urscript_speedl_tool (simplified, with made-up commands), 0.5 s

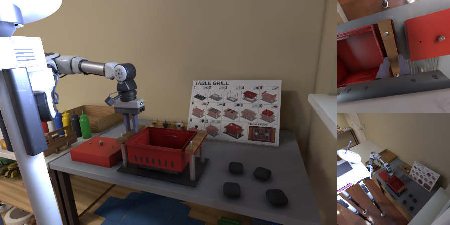R -166 286 786, 0 100 0, -91 0 41, 25. Base. Camera 423, -2 28 96, 100 6 0

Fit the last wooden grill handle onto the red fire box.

speedl(in_tool([0.000, 0.000, 0.000, 0.00, 0.00, 0.00]), a=5)
rq_move(163)
set_base([0.000, 0.000, 0.000])
